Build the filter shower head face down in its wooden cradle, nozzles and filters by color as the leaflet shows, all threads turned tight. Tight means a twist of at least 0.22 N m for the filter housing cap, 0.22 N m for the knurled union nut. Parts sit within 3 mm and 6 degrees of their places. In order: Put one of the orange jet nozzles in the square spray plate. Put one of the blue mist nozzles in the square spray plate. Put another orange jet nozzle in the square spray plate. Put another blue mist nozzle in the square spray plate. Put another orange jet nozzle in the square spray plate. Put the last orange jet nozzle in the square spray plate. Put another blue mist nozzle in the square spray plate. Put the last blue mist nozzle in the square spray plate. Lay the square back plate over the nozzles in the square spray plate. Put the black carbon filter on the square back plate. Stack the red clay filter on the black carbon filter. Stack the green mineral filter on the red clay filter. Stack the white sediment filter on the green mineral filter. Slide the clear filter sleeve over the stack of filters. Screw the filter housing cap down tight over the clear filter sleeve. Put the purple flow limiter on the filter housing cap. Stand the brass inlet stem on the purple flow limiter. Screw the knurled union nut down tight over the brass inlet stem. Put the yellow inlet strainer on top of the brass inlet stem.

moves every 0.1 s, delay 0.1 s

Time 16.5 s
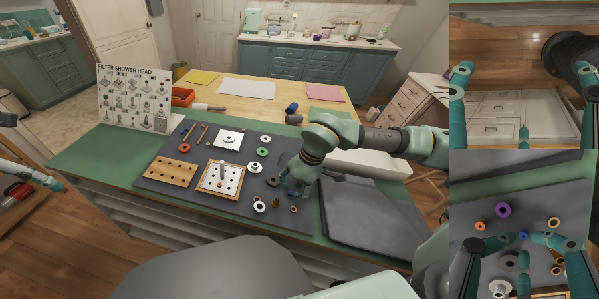C545 R563624327500600500417500445027t500479647i518510646m481511647e628561302 L400575292500600500597500522142t500582647i571459647m429459647e377502226 E487545

R499518500e497505503
R500511500e499506501
R500505499
R500501499
hold
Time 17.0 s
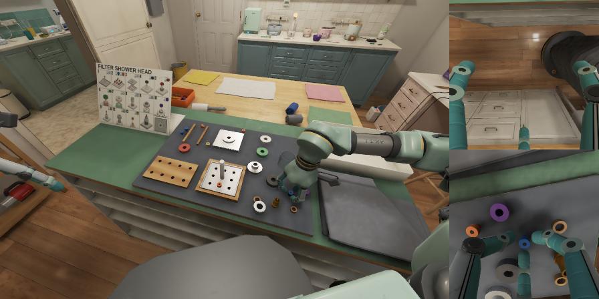C545 R562630328500600500417500445027t500479647i518510646m481511647e627563302 L400575292500600500597500522142t500582647i571459647m429459647e377502226 E487545

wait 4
R499499499
hold
hold
hold
Rt500504500i497498500m504498500
R501500499t500505500i496498500m505497500
